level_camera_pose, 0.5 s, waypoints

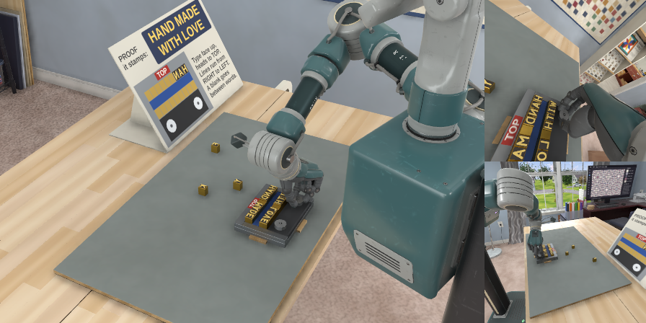R 115 836 1037, 3 100 4, 65 -5 76, 12, tips 9 34 123, 25 59 125, 0 62 125, -10 41 57, -22 41 52. Camera 885, 0 58 82, 100 0 0
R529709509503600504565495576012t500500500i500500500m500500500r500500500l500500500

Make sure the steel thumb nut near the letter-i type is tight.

R529709509504600503578495562000t515534484i496483493m506481491r500501499
